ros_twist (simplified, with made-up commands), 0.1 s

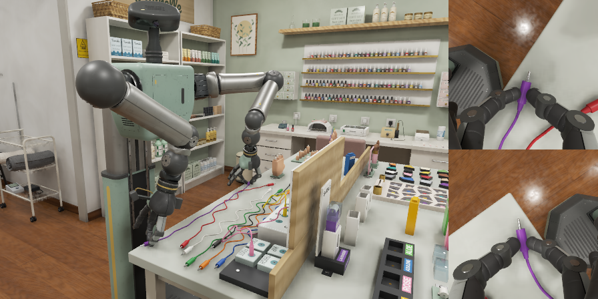R 314 -307 868, -16 -29 -94, -86 51 -1, 6, tips 0 -13 144, 23 87 140, 0 11 146, -23 88 140. L 315 305 868, -16 29 -94, 87 49 0, 5, tips 0 13 144, 23 -87 140, 0 -10 146, -23 -88 140. Base. Camera 915 -890 1323, -51 83 -23, 85 53 1

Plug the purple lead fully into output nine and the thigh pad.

right_twist: {linear: {x: -0.002, y: -0.006, z: -0.001}, angular: {x: 0.00, y: 0.00, z: 0.00}}
right_gripper: {position: 0.000}
right_thumb: {thumb_x: 0.000, thumb_y: 0.000, thumb_z: 0.000}
right_index: {index_x: 0.000, index_y: 0.000, index_z: 0.000}
right_middle: {middle_x: 0.000, middle_y: 0.000, middle_z: 0.000}
right_ring: {ring_x: 0.000, ring_y: 0.000, ring_z: 0.000}
left_twist: {linear: {x: 0.000, y: 0.000, z: 0.000}, angular: {x: 0.00, y: 0.00, z: 0.00}}
left_gripper: {position: 0.000}
left_thumb: {thumb_x: 0.000, thumb_y: 0.000, thumb_z: 0.000}
left_index: {index_x: 0.000, index_y: 0.000, index_z: 0.000}
left_middle: {middle_x: 0.000, middle_y: 0.000, middle_z: 0.000}
left_ring: {ring_x: 0.000, ring_y: 0.000, ring_z: 0.000}
cmd_vel: {linear: {x: 0.000, y: 0.000}, angular: {z: 0.00}}
